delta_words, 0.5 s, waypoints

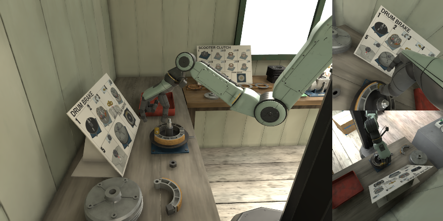R -51 433 776, -1 100 -6, -100 0 5, 34, tips 19 20 149, 20 93 150, 8 53 89, -13 48 79. Camera 575, 0 45 89, 100 0 0

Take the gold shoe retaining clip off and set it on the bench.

R right 9 up 1 away 27 tipaway 4 ccw 2 open 1t500500500i500500500m500500500r500500500
